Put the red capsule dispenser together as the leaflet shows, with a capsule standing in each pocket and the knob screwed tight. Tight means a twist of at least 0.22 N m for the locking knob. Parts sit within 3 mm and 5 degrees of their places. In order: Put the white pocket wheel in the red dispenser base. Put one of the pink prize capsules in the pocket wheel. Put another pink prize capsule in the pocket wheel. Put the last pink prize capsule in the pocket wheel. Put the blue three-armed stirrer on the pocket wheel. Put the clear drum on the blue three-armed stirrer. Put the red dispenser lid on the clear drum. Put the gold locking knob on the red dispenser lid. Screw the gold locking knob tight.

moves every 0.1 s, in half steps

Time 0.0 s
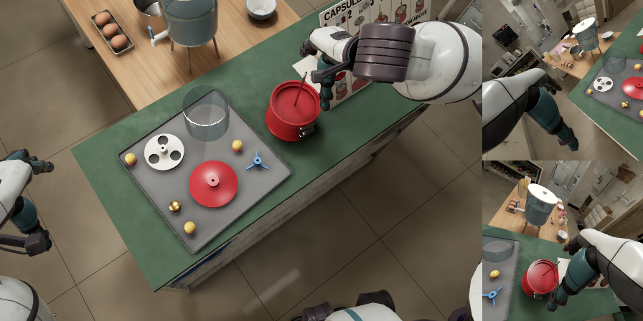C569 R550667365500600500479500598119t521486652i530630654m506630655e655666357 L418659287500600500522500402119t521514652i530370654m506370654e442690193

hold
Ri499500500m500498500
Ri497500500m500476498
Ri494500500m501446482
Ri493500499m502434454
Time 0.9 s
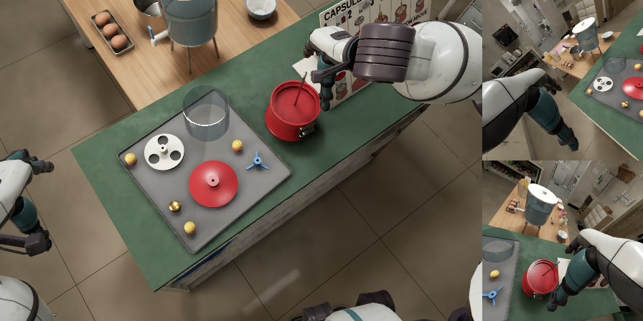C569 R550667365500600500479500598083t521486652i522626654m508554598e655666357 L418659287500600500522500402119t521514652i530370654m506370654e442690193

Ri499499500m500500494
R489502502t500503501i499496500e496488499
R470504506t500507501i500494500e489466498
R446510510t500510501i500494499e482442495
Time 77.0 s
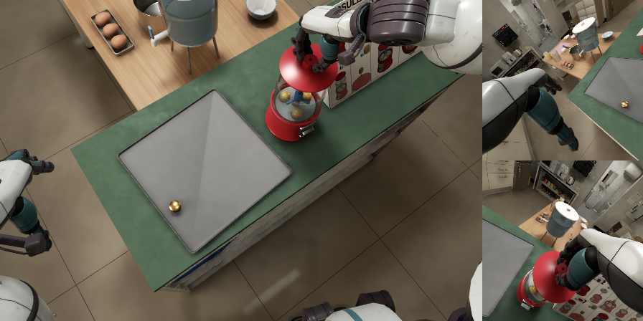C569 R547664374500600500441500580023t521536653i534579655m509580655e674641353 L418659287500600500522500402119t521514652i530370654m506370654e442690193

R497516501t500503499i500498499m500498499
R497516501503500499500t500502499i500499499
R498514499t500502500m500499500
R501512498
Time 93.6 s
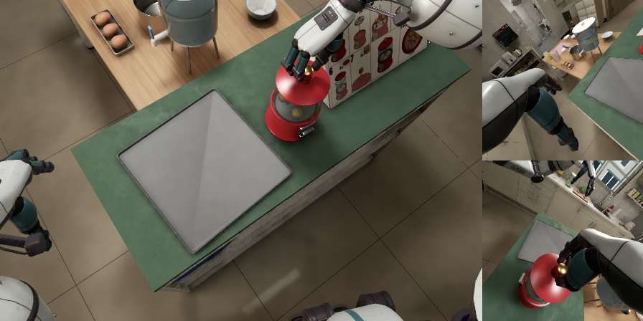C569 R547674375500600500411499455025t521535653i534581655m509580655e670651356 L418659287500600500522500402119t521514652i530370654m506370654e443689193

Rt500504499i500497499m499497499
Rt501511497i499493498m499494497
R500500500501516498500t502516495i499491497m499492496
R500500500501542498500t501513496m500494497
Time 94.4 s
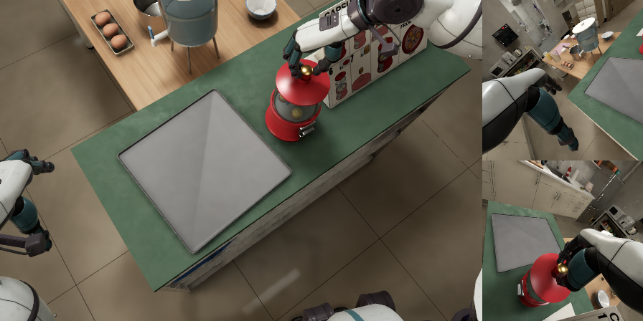C569 R547674375501600500402501518021t520537652i534579655m509577654e681640352 L418659287500600500522500402119t521514652i530370654m506370654e443690193

R501500498502578501500t503514497i498492498e520430477
R499500497502578501500
R499500497502578501500t503512497i499493498m500495499
R498500499501580498500t503511497e465478499
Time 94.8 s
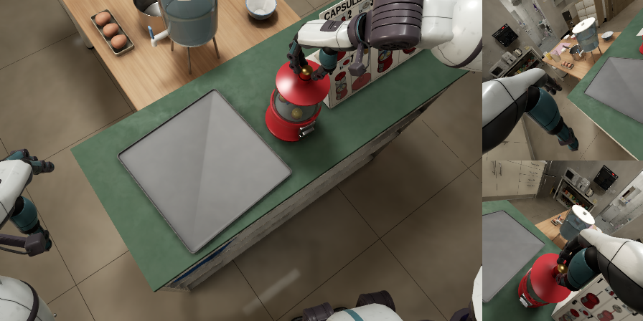C569 R547674374500600499428500570021t520537653i534579655m509578654e682627348 L418659287500600500522500402119t521513652i530370654m506370654e443690193

R498502499501584498500t503509498i499494499m500496499
R497502498501592498500t503508498
R497502498502598497500t503508498i499496499m500497499
R497502498502604497500t503507498m500498499e393452485
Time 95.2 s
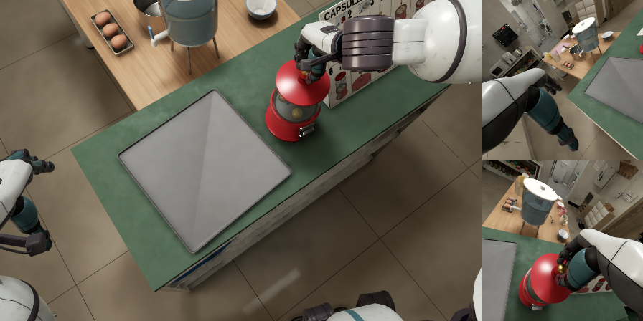C569 R547674374498600499490501600021t520536653i534579655m509577654e669621348 L418659287500600500522500402119t521514652i530370654m506370654e443689193

R497502498502608497500t503507499
R496502499501608496500e378476482
R496502499499608494500t503509498m500497499e377472472
R496502499501610496500e381466462
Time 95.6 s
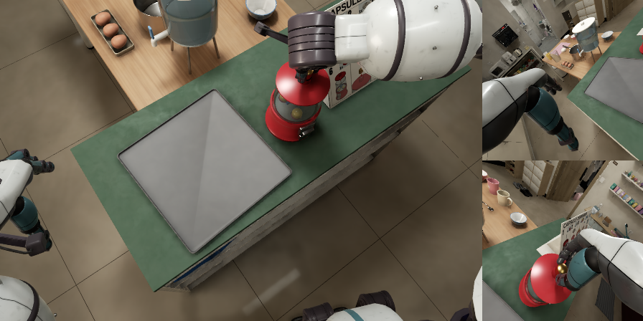C569 R547674374498600499566502575021t521536653i534578655m509577654e646614343 L418659287500600499522500402119t521514652i530370654m506370654e443690193

R497500498502602494500e392456453
R496500499501576496500e418466461
R497500501499548497500
R500500500499522497500i499494498
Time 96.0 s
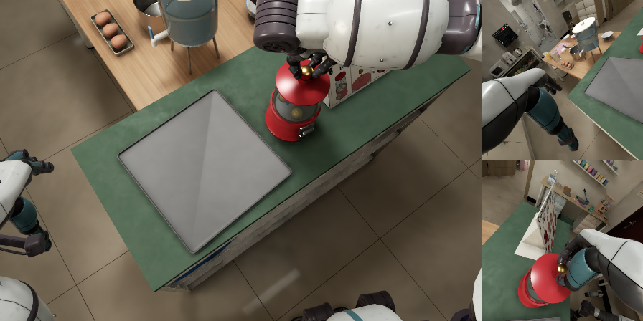C569 R546674374499600500594501535021t521537653i534579655m509578654e630608337 L418659287500600500522500402119t521514652i530370654m506370654e443690193

hold
Rt503509498m500496499
Rt503510498
Rt502506499i499496499m500497499
Rt500501500i500499500m500499500
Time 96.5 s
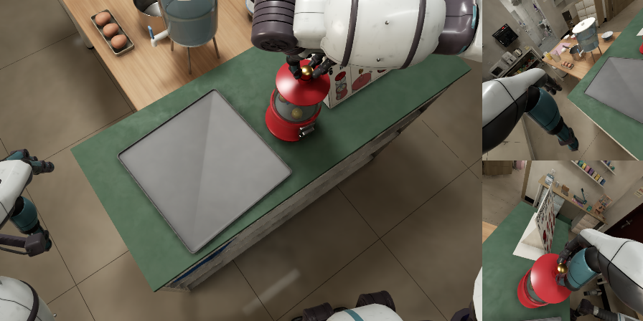C569 R546674374500600500594500534021t521537653i534579654m509578655e628609336 L418659287500600500522500402119t521514652i530370654m506370654e443690193

R500500500500490500500t500499500i500501500m500501500
R500500500500466500500e524486499
R500500500499440502500t500499500i500501500m500501500
R502500501499416502500t500499500m500501500e572480507
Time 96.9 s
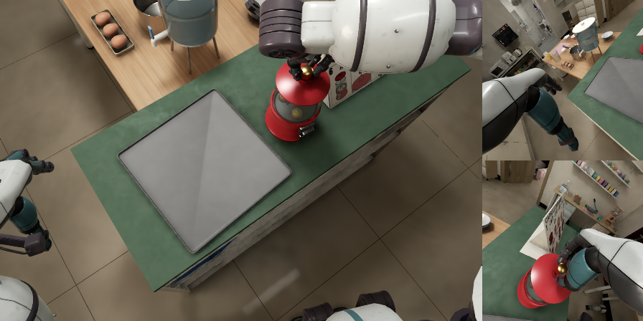C569 R546674374500600500583500556025t521535653i534581655m509580655e634607337 L418659287500600500522500402119t521514652i530370654m506370654e443690193

R502500501499400502500t500497500i500503500m500503500
R503500499499392502500
R503500499501392503500t500499500m500503500e622540537
R503500499501392503500
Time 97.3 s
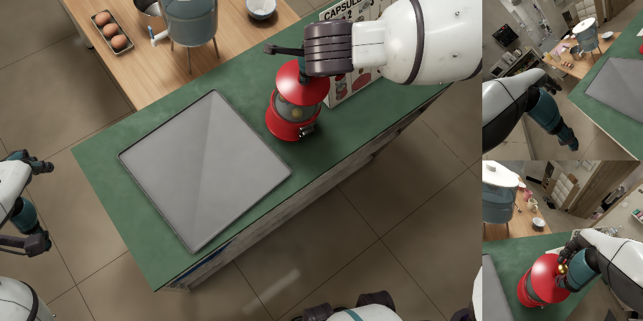C569 R546674374501600500519500598030t521533653i534584655m509583655e655608341 L418659287500600500522500402119t521514652i530370654m506370654e443690193

R503502502498394503500t500499500
R503500502498400503500e604560523
R503502502498406503500i499500500
R502500501497412505500e570564517
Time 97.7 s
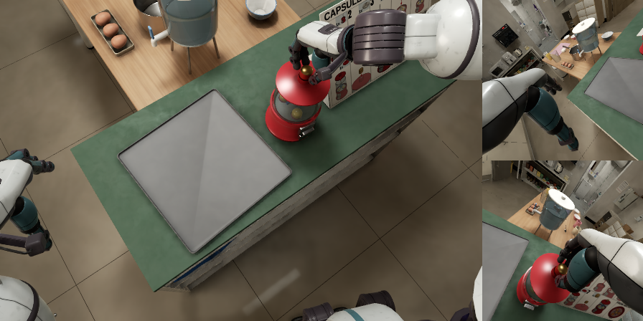C569 R547674374502600501446500584031t521532653i534584655m509584655e676621347 L418659287500600500522500402119t521514652i530370654m506370654e443690193

R501502503497418505500
R501500503498420503500
R501502503496422502500e517568518
R501502503496424502500
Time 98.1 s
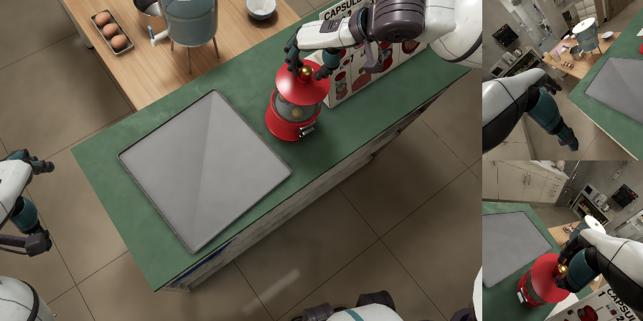C569 R547674374501600501407500537032t521532653i533584655m509584655e683634350 L418659287500600500522500402119t521514652i530370654m506370654e443690193

R501500503496424502500
R499500502497420501500e464560519
R498502503496418499500
R497502501496430499500
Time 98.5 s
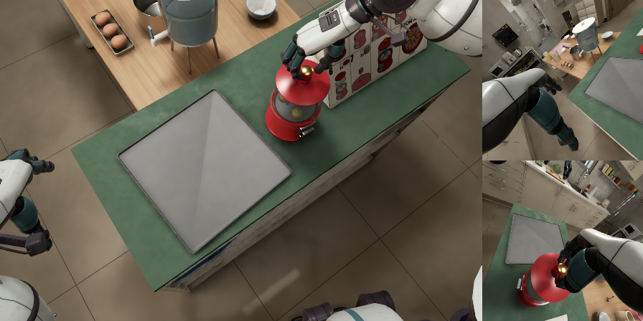C569 R547674375500600501402500479032t521532653i533584655m509584655e677647354 L419659287500600500522500402119t521514652i530370654m506370654e442690193

R497502501496448499500e451528509
R500500500498470499500
hold
hold
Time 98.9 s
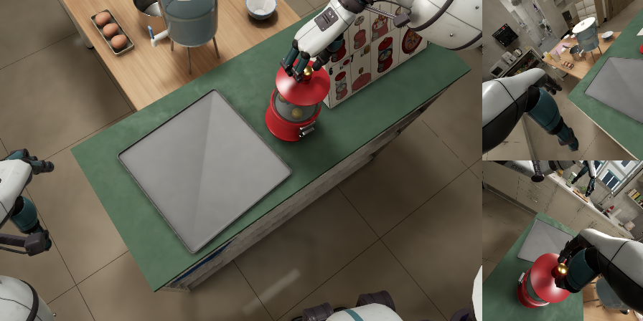C569 R547674375499600501411500455032t521532653i533584655m509584655e670651356 L418659287500600500522500402119t521514652i530370654m506370654e443690193

R500500500498500499500
hold
Rt500501500i500498500m500498500
Rt500504500i500495500m500495500
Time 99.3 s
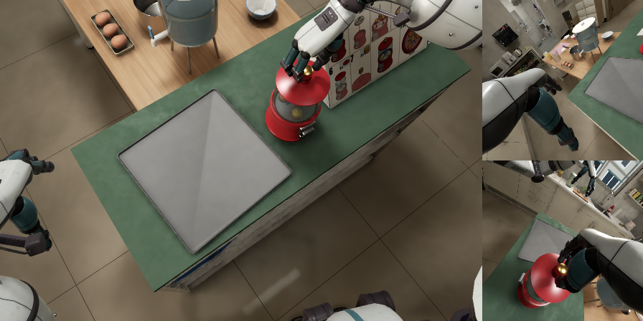C569 R547674375500600500411500455031t521532653i533583655m509584655e670651356 L418659287500600500522500402119t521514652i530370654m506370654e443690193

Rt500505500i500494500m500494500
hold
Rt501501500i500498499m500498499
Rt501508498i499495498m500496498
R500500500500502500500t502514496i499492498m500493497
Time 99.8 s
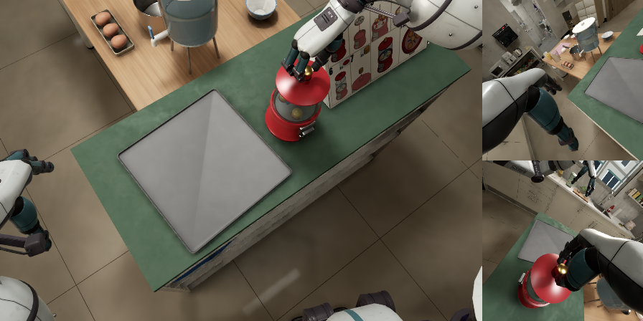C569 R547674375500600500411500455023t521536653i534580655m509579655e670651356 L418659287500600500522500402119t521514652i530370654m506370654e443690193

R501500498500522500500t501514496i499492498
R501500498500548500500t501514496i499491498m499492497e545476494
R503500499500566500500i499493498
R501500498500576500500t502512497m499493498e554446483
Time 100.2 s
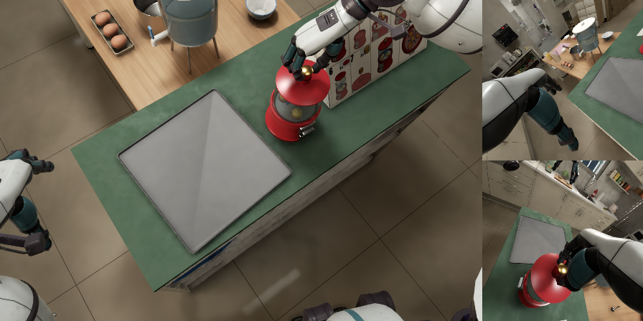C569 R547675375500600500401500484021t520537652i534578655m509578654e677647354 L418659287500600500522500402119t521514652i530370654m506370654e443689193

R501500498502580501500m500494498
R501500498502580501500t503511497i499494498
R501500498502578501500t503510498e514432478
R501500498502578501500t503509498m500495498
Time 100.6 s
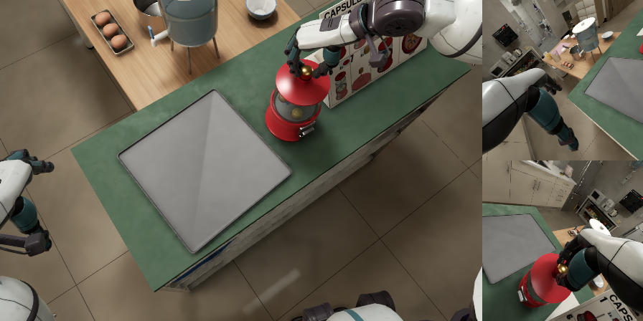C569 R547674374500600499409500542021t520537653i534578654m509578654e683633350 L418659287500600500522500402119t521514652i530370654m506370654e443690193

R499500497501578498500e478446486
R498500499501580498500i499494499e460480500
R498500499501586498500
R498500499503594499500
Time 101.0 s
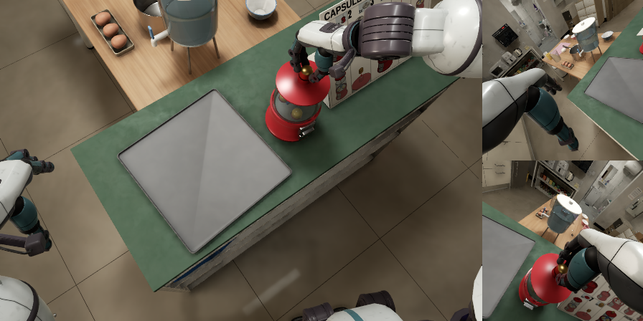C569 R547674374499600498450501586021t520537653i534578655m509578654e677625349 L418659287500600500522500402119t521514652i530370654m506370654e443690193

R497502498502600497500
R497502498502604497500e391452483
R496500499501608496500t503508498i499495498
R496500499501610496500m500496499e379476480
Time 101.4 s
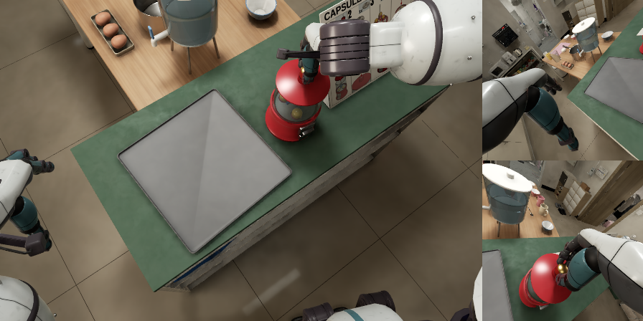C569 R547674374498600499524502597021t520537653i534578655m509578654e656617346 L418659287500600500522500402119t521514652i530370654m506370654e443689193

R496502499502608494500e379468469
R497502498502608494500t503510498e383462459
R497500498501598496500t503511497i499495499m500495498e399456453
R497500501501572496500t503512497e426472463
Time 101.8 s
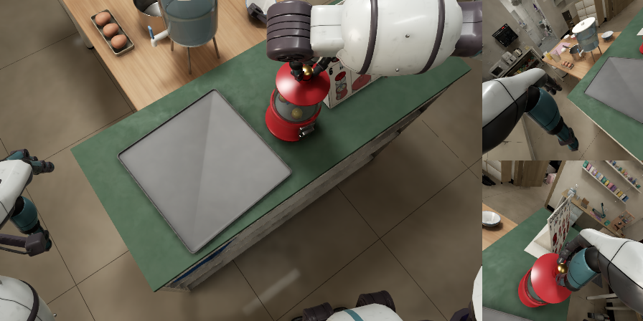C569 R546675374499600500586501551021t521537653i534579654m509578654e634609338 L418659287500600500522500402119t521514652i530370654m506370654e443689193

R497500501499542497500t503511498i498493499
R499498502499518497500t503510498
R499500502
R498500499500502500500t503509498i499494498m499495498
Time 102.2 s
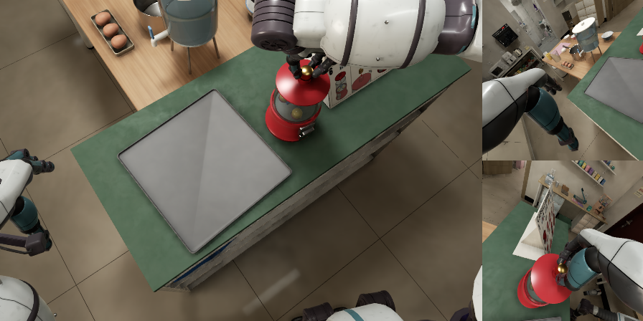C569 R546675374500600500594500534021t521537653i533578655m509578654e628609336 L418659287500600500522500402119t521514652i530370654m506370654e443690193

Rt503508498i499495498m499496498
Rt502506499m500496499
R498500499500498500500t501504499i500497499m500498499
Rt500501500i500499500m501500500
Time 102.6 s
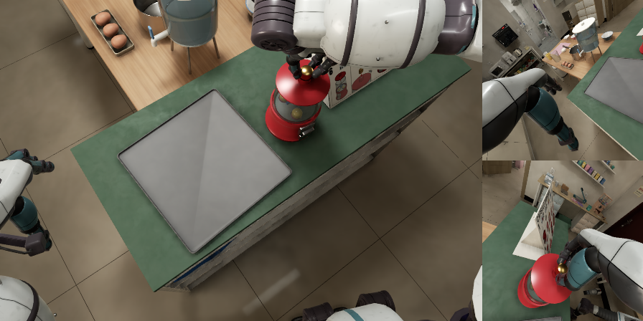C569 R546675374500600500594500534022t521537653i534579655m509578655e628609336 L418659287500600500522500402119t521514652i530370654m506370654e443690193

R500500500500486500500t500499500i500500501
R500500500500460500500i500501500m500501500e526484500
R500500500500434500500t500499500
R502500501499412502500t500499500i500501500m500501500e575482509
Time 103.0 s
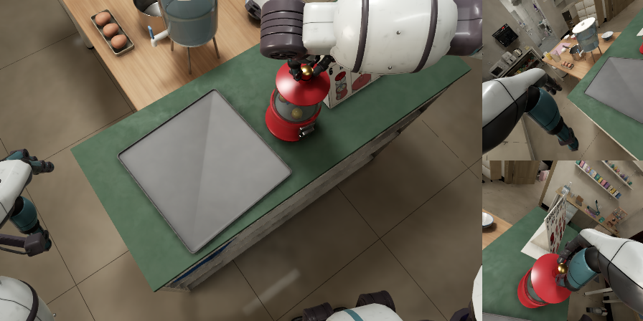C569 R546675374500600500581500559025t521535653i534581655m509580655e634606337 L418659287500600500522500402119t521514652i530370654m506370654e443690193

R502500501499398502500t500496500i499503500m500504500
R503500499499392502500t500497500m500504499e614520530
R503500499499392502500e621546539
R504502501499392504500i500502500m500501500
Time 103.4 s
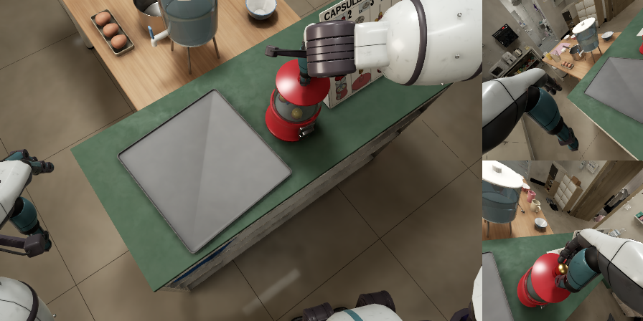C569 R546675374502600500515500599031t521532653i533584655m509584654e656610342 L418659287500600500522500402119t521514652i530370654m506370654e443690193

R503500502499396504500e617554526
R503500502498402503500i501500499
R502500501498406503500e586562518
R502502501498412503500
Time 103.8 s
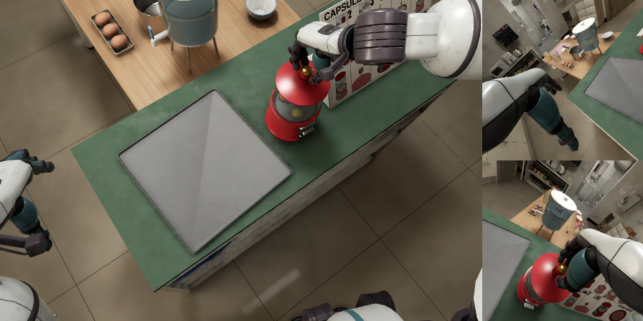C569 R547674374502600501443500582032t521532653i534584654m509584655e677621347 L418659287500600500522500402119t521514652i530370654m506370654e443690193

R501500503497418505500e549564516
R502502504495422504500
R502502504496424502500
R501502503496424502500
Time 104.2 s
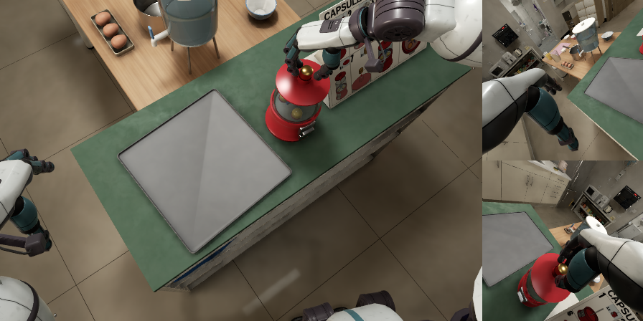C569 R547674374501600501406500535032t521532653i534584654m509584655e683635351 L418659287500600500522500402119t521514652i530370654m506370654e443690193

R499500502496422502500e477568521
R499502502497420501500
R499502502497420501500e446550517
R499502502496434499500
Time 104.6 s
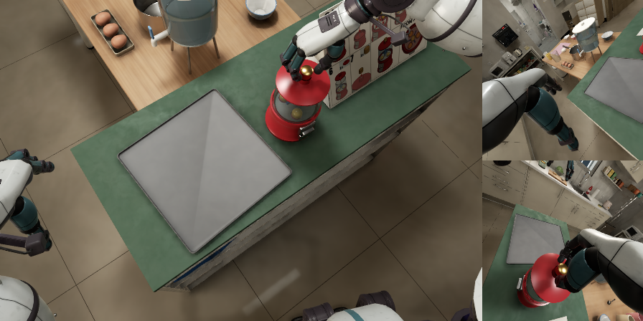C569 R547675374499600501403500476032t521532653i534584654m509584655e676648355 L418659287500600500522500402119t521514652i530370654m506370654e443689193

R499500502497452498500
R500502500497474498500
hold
hold
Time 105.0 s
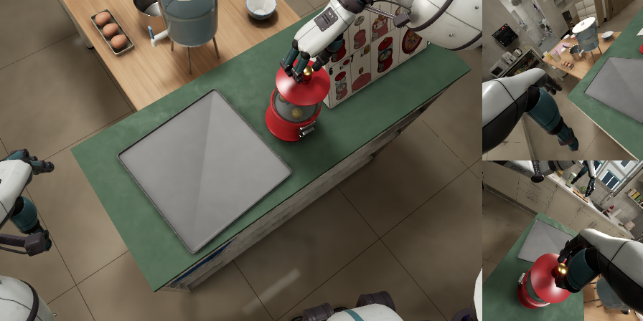C569 R547674375499600500411499455032t521532653i534584654m509584655e670651356 L418659287500600500522500402119t521514652i530370654m506370654e443689193

hold
Rt500501500m500498500
Rt500505500i500496500m500495500
Rm500495500
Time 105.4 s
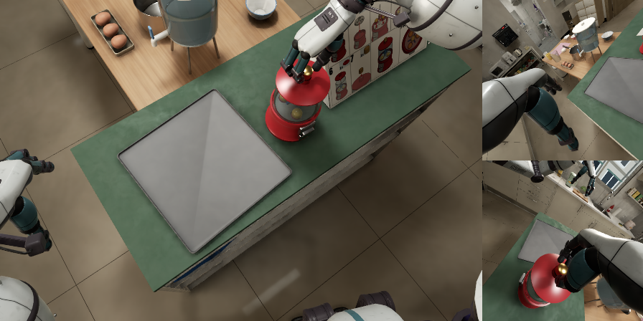C569 R547674375500600500411500455029t521534653i534583654m509582655e670651356 L418659287500600500522500402119t521514652i530370654m506370654e443689193

Rt500504500i500496500m500496500
Rt500499500i500501500m500499500
Rt501507498i499498499m500496498
Rt502516495i499494498m499492496
Rt502517495i499493498
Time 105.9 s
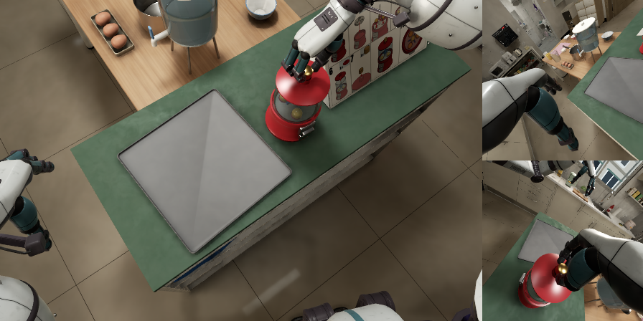C569 R547675375500600499411500455021t521538652i534579654m509579654e670651356 L418659287500600500522500402119t521514652i530370654m506370654e443689193

R500500500500504500500t501515496
R499500497500526500500m500493498
R499498497501552498500e549470491 Le498500499
R501498498503570499500t502515496m500493498
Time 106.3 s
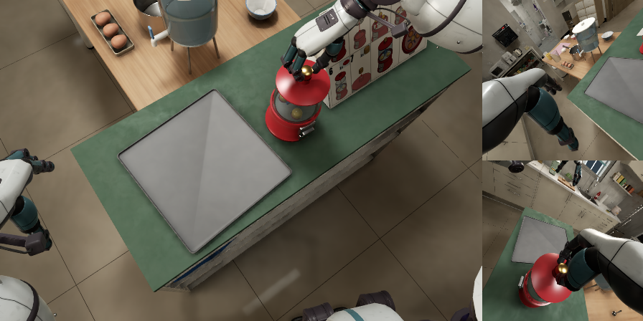C569 R547675375501600500402501480021t521538652i534579653m509579654e675648355 L418659287500600500522500402119t521514652i530370654m506370654e443689193

R499500497502578501500t502517495i499494499m500492497e555442481
R498500499501580503500t503519494i499492498m500490496
R498500499502578501500m500491496
R498500499502578501500t502518495i499493498m499492497
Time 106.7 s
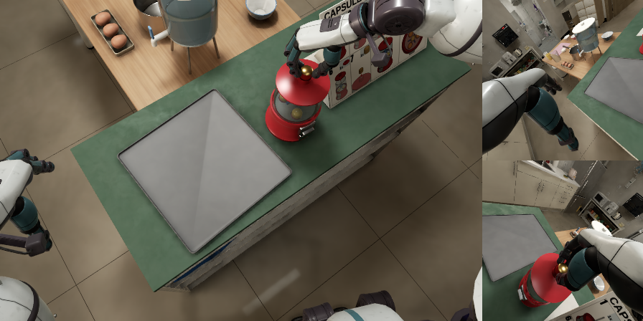C569 R547675374500600499408501538020t521538652i534579654m509578654e683636351 L419659287500600500522500402119t521514652i530370654m506370654e443689192

R498500499502578501500t502517495e495428478
R498500499500578500500e477450487
R498500499501580498500t503516495i498494498e458484501
R497500501501588498500m500492497
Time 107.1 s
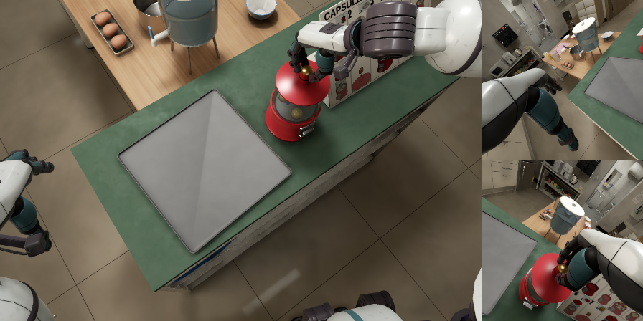C569 R547675374499600499445501584020t521538652i533579654m508578654e679627349 L418659287500600500522500402119t521514652i530370654m506370654e443689192

R497500501502596497500t503515496
R497500498502602497500t502516496
R496500499502606497500e390454482
R497500501502608497500
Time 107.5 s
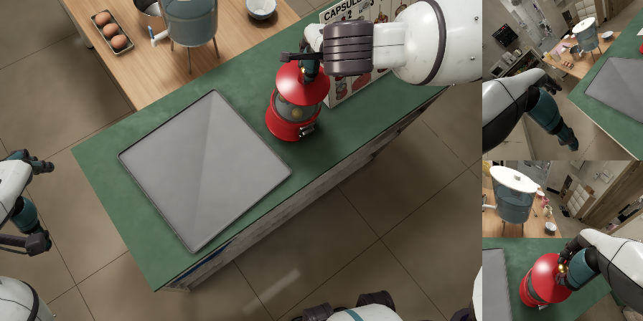C569 R547675374498600499519501598020t521538653i533579654m508578654e661618347 L418659287500600500522500402119t521514652i530370654m506370654e443689192

R497500501502608494500e379478480
R497500501501608496500e382466468
R497502501501610496500e385456456
R497500501501592496500e404458453
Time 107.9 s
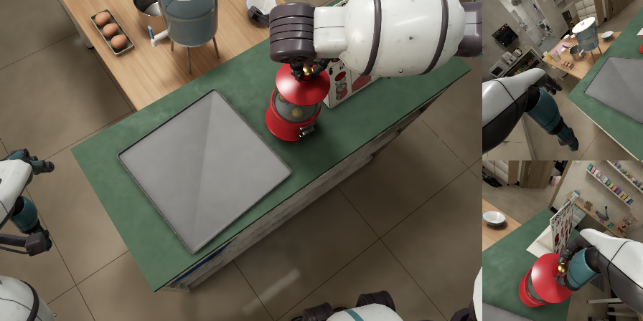C569 R546675374498600500584501555020t521538653i533579653m508578654e637611340 L418659287500600500522500402119t521514652i530370654m506370654e443689192

R497500501501566496500e433478468
R500500500499538497500t501514496m500493498
hold
R500500500
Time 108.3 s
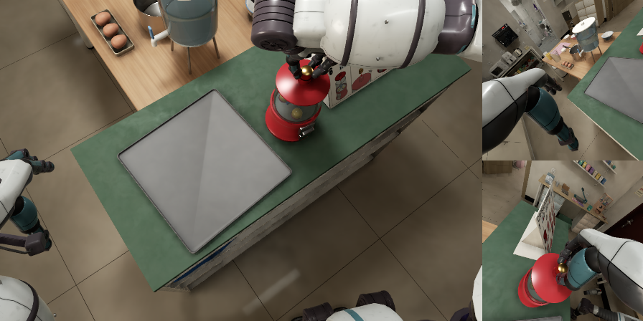C569 R546675374500600500594500534020t521538653i533579654m508579654e628609337 L418659287500600500522500402119t521514652i530370654m506370654e443689192

Rt501512497i500495499m500494498
Rt501508498i500496500m500496499
Rt500504499i500498500m500498499
Rt499500500i499500500m500499500
R500500500500482500500t500499500m500500499
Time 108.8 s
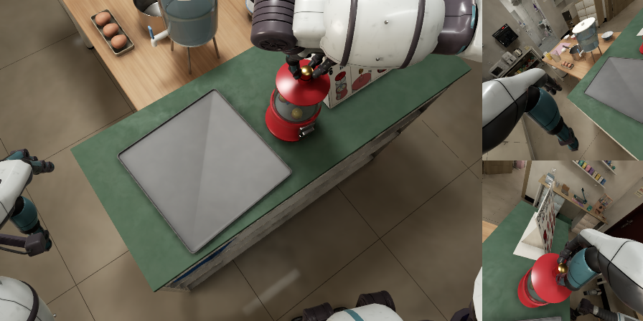C569 R546675374500600500593500536023t521537653i533580654m509580655e628609336 L418659287500600500522500402119t521514652i530370654m506370654e443689192

R500500500500456500500i499501500m500501500
R501500498500428500500t500499500e555478503
R501500498499406502500t500499500i500502499m500502500
R503500499501396503500t500498500i500502499m500502500e605488514
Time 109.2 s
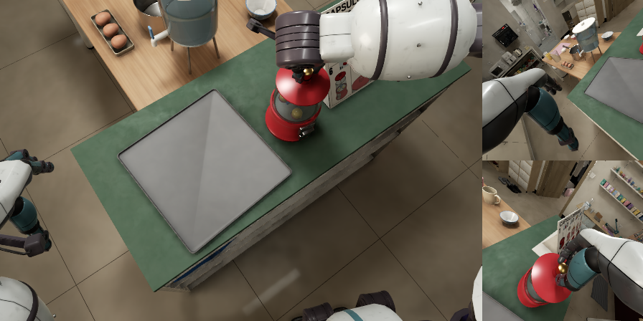C569 R546675374501600499558500582026t521536653i533582654m508582654e639606338 L418659287500600500522500402119t521514652i530370654m506370654e443689192

R503502499501394503500m500502500e618526532
R504500498499392502500m500501500
R504502501498392503500i500499500
R503498502498396503500t500499500m500501500
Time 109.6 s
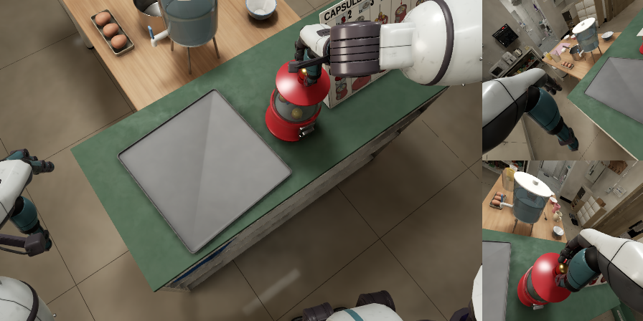C569 R547675374502600500481500598028t521534653i533583653m508583655e664613344 L418659287500600500522500402119t521513652i530370654m506370654e443690192

R503500502498402503500t500498500i501499501e601560521
R503500502497408505500i501500501
R502500501497414505500i500501501e566564517
R502502504498420503500i500501500
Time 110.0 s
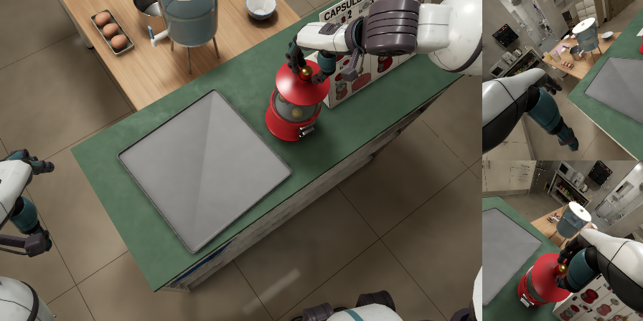C569 R547675374501600501423500564031t521532653i533583655m508584655e680625348 L418659287500600500522500402119t521514652i530370654m506370654e443689192

R501502506498422503500m501500500
R499502504496424502500e511570519
R499500504496424502500t501499500
R501500503496422502500
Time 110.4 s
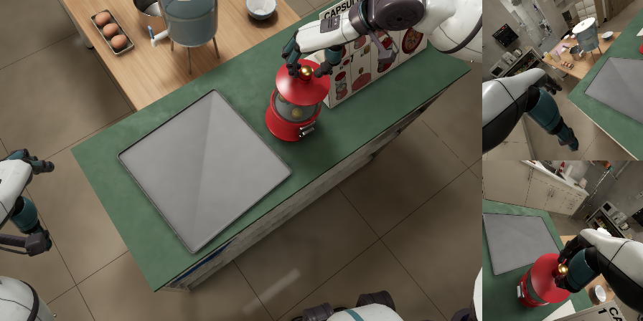C569 R547674374500600502401500511032t521532653i534584654m509584655e683639352 L418659287500600500522500402119t521514652i530370654m506370654e443689192

R501504503496420499500e459562519
R499502502496422499500
R497500501496436499500
R499502502497456498500e458516506
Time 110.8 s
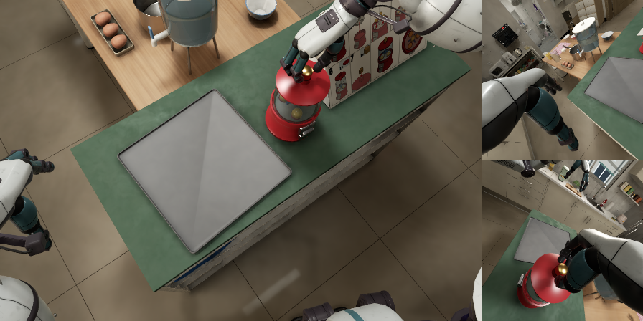C569 R547675375499600501408499460032t521532653i534584654m509584655e673651355 L418659287500600500522500402119t521514652i530370654m506370654e443689192

R500500500498478499500
hold
hold
hold
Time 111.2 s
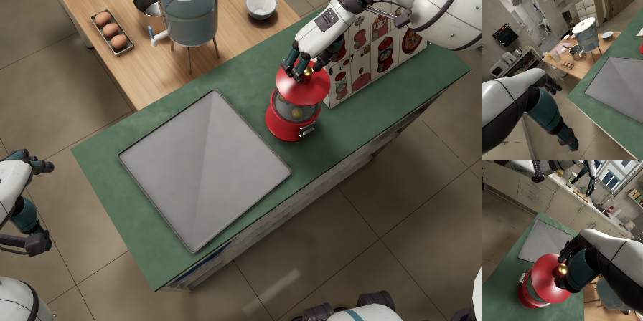C569 R547675374499600500411500455032t521532653i534584654m509584655e670651356 L418659287500600500522500402119t521514652i530370654m506370654e443689192

Rt500502500i500499500m500497500
Rt500504500i500496500m500495500
Rt500504500m500495500
Rt500504500i500496500m500496500
